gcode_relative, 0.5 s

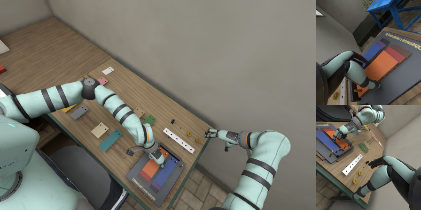R 554 -383 1025, 0 0 -100, 0 100 0, 81, tips 13 -10 103, 18 89 104, 3 90 105. L 357 -226 891, 0 0 -100, -1 100 0, 41, tips 13 -3 105, 13 -76 105, 5 -37 57. Base. Camera 220 -240 1599, 47 24 -85, 61 -79 11

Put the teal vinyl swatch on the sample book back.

T2 G91 G1 X-9.1 Y35.3 Z34.4 A0.0 B0.0 C0.0 S40.2
T2 M100 (thumb) -0.1 -1.6 0.0
T2 M100 (index) -0.1 1.4 0.0
T2 M100 (middle) 0.0 1.3 3.3
